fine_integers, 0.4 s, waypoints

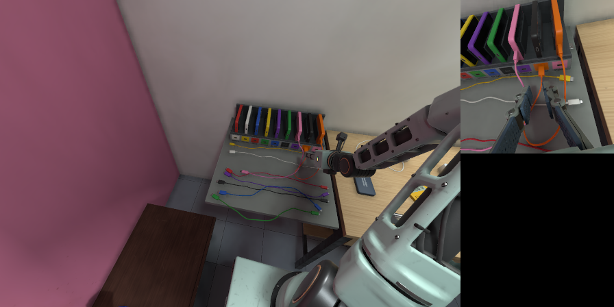R 575 -62 95, 70 17 -69, 23 -97 -1, 23. Base. Camera -5 154 696, 63 16 -76, 24 -97 0
57541,-6227,9496,-27840,-3162,-11931,2295,0,0,0

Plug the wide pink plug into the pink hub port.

52930,-2994,12991,-25755,-6929,-11478,2294,23,3,2
